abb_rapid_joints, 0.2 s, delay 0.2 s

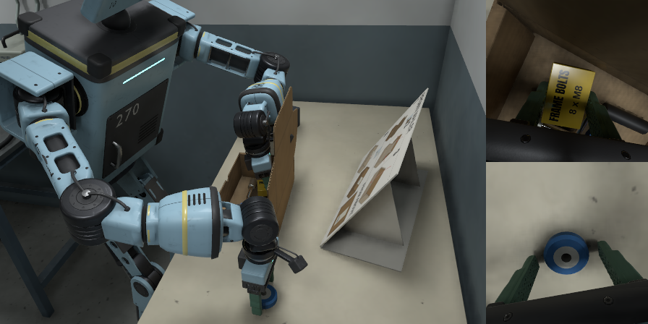R joints 94 34 -82 68 -104 82 -154, 599 -265 23, -1 0 -100, 15 -99 0, 80. L joints 92 22 -88 103 58 -93 108, 465 70 37, 18 10 -98, 46 -89 -1, 49. Torso joints 437. Base. Camera 888 -793 771, -42 72 -56, 88 46 -8
T_ROB_R: MoveAbsJ [94.1,33.5,-81.6,68.0,-103.6,82.3,-154.4], vmax, fine, tool0;
T_ROB_R: g_MoveTo 80.1;
T_ROB_L: MoveAbsJ [91.6,21.9,-87.6,103.2,58.1,-93.3,108.2], vmax, fine, tool0;
T_ROB_L: g_MoveTo 49.3;
Set_torso [437.5];
Set_base [0.0,0.0,0.0];

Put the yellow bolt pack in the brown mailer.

T_ROB_R: MoveAbsJ [93.6,33.2,-81.8,67.3,-103.9,81.6,-154.7], vmax, fine, tool0;
T_ROB_L: MoveAbsJ [90.6,21.8,-88.3,102.5,56.8,-92.0,108.1], vmax, fine, tool0;
T_ROB_L: g_MoveTo 39.3;
